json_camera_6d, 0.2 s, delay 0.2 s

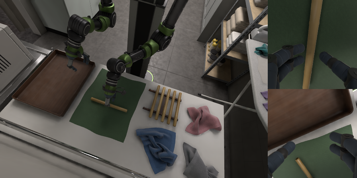R -315 -140 767, -9 48 87, 63 -65 42, 60, tips 0 -39 145, 12 38 147, -12 38 147. L -143 77 777, -16 65 75, -26 70 -66, 25, tips 0 21 145, 12 -22 147, -12 -21 147. Base. Camera 1628, 9 -48 -87
{"right": {"position": [-0.315, -0.140, 0.767], "rotation": [-0.772, -0.587, 0.243, 0.629, -0.652, 0.423], "gripper": 0.060, "thumb": [0.000, -0.039, 0.145], "index": [0.012, 0.038, 0.147], "middle": [-0.012, 0.038, 0.147]}, "left": {"position": [-0.143, 0.077, 0.777], "rotation": [0.954, 0.295, -0.056, -0.257, 0.704, -0.662], "gripper": 0.025, "thumb": [0.000, 0.021, 0.145], "index": [0.012, -0.022, 0.147], "middle": [-0.012, -0.021, 0.147]}, "base": [0.000, 0.000, 0.000]}

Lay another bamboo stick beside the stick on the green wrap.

{"right": {"position": [-0.315, -0.140, 0.767], "rotation": [-0.772, -0.588, 0.243, 0.629, -0.652, 0.423], "gripper": 0.060, "thumb": [0.000, -0.039, 0.145], "index": [0.012, 0.038, 0.146], "middle": [-0.012, 0.038, 0.146]}, "left": {"position": [-0.094, 0.064, 0.765], "rotation": [0.996, 0.050, 0.080, 0.015, 0.752, -0.659], "gripper": 0.024, "thumb": [0.000, 0.021, 0.145], "index": [0.012, -0.020, 0.147], "middle": [-0.012, -0.020, 0.147]}, "base": [0.000, 0.000, 0.000]}
